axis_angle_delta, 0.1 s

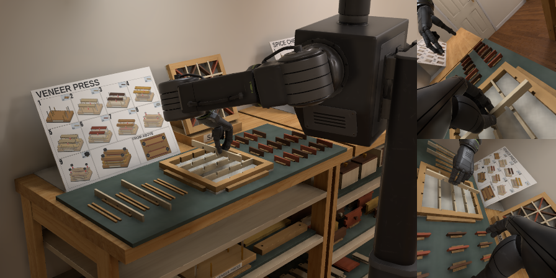R 379 -414 163, 0 0 -100, 87 50 0, 81, tips 13 -11 103, 20 89 104, 5 90 105, -9 33 56, -18 32 50. L 453 -150 85, 0 3 -100, 29 96 3, 2, tips 12 -32 105, 18 -47 105, 3 -47 104, -8 -34 56, -18 -33 50. Base. Camera -320 1216 705, 48 -80 -35, -86 -51 0

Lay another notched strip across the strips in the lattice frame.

right position: 0.0 0.0 0.0; rotation: 0.84 -0.53 0.08 0.1; thumb: 0.0 0.0 0.0; index: 0.0 0.0 0.0; ring: 0.0 0.0 0.0; little: 0.0 0.0 0.0
left position: -1.2 -4.1 -0.6; rotation: 0.21 -0.62 -0.76 0.5; gripper: 0.0; thumb: 0.0 -0.8 -0.3; index: 0.0 0.4 -0.1; middle: 0.0 0.4 -0.2; ring: 0.0 0.0 0.0; little: 0.0 0.0 0.0
base: 0.0 0.0 0.0
